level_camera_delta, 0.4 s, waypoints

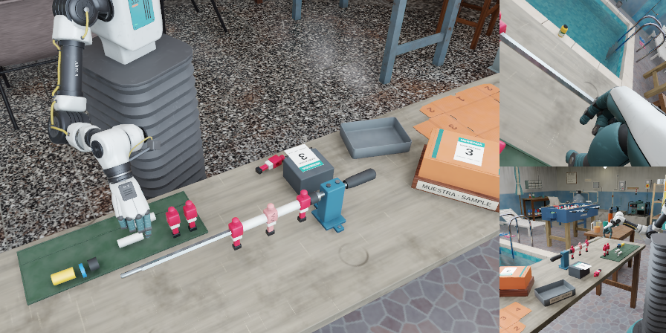R -284 909 792, 0 100 1, 46 1 -89, 25, tips 15 19 124, 15 74 125, 6 44 74, -10 40 66, -21 39 59. Base. Camera 1060, -1 67 74, 100 2 0

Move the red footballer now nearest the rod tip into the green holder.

R648471506503500502501t500500500i500500500m500500500r500500500l500500500 B500500500
